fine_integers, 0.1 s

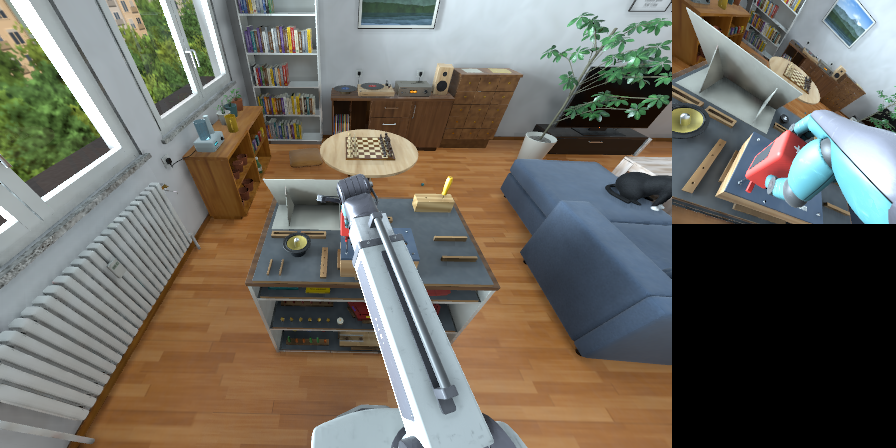R 652 144 321, 1 2 -100, 99 -15 1, 36, tips 16 19 122, 24 70 123, 7 70 123, -8 29 64, -17 31 56. Base. Camera 35 173 879, 73 2 -69, 2 -100 0
65182,14419,32123,-23757,-20401,-394,3605,1586,1906,12189,2411,6993,12257,671,7029,12291,-767,2895,6381,-1676,3132,5609,0,0,0

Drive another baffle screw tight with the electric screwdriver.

65177,14410,31566,-23858,-20307,-404,2113,1908,4832,11286,2228,5510,11896,584,5575,11807,-795,2908,6293,-1648,3131,5756,-3,0,1
